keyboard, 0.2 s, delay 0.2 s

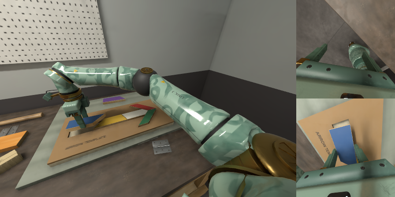R -291 320 331, 1 100 -1, -33 1 94, 52. L -512 308 -190, 0 100 0, 61 0 79, 110. Base. Head -43 31. Camera 416, 0 52 85, 100 0 0

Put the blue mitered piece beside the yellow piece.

R> a1 f1 x10
